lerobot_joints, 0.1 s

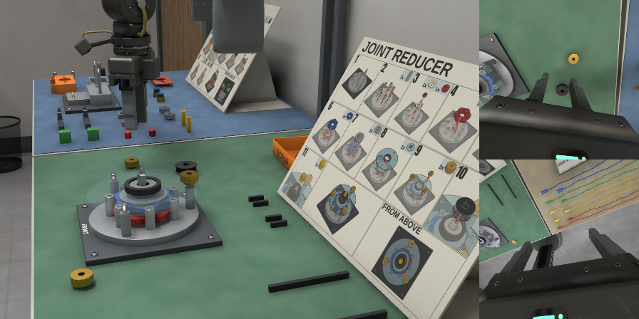R joints 143 32 -131 90 -84 42 134, 517 -350 370, 0 0 -100, 0 -100 0, 110. L joints 117 53 -128 118 -68 6 -48, 448 379 107, 1 -1 -100, 34 94 0, 41. Torso joints 746. Base. Camera 481 -652 398, 14 93 -34, 99 -15 1
{"right_j1.pos": 142.8, "right_j2.pos": 32.5, "right_j3.pos": -131.2, "right_j4.pos": 90.1, "right_j5.pos": -83.9, "right_j6.pos": 42.3, "right_j7.pos": 133.7, "right_grip.pos": 100, "left_j1.pos": 116.7, "left_j2.pos": 52.7, "left_j3.pos": -128.4, "left_j4.pos": 118.4, "left_j5.pos": -67.7, "left_j6.pos": 6.1, "left_j7.pos": -48.3, "left_grip.pos": 37, "t1.pos": 745.8, "forward.pos": 0.0, "left.pos": 0.0, "turn_left.pos": 0.0}

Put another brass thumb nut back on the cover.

{"right_j1.pos": 142.8, "right_j2.pos": 32.4, "right_j3.pos": -131.3, "right_j4.pos": 89.9, "right_j5.pos": -83.9, "right_j6.pos": 42.3, "right_j7.pos": 133.6, "right_grip.pos": 100, "left_j1.pos": 115.1, "left_j2.pos": 57.5, "left_j3.pos": -129.1, "left_j4.pos": 117.6, "left_j5.pos": -68.2, "left_j6.pos": 3.7, "left_j7.pos": -37.4, "left_grip.pos": 37, "t1.pos": 745.7, "forward.pos": -0.1, "left.pos": 0.0, "turn_left.pos": 0.0}
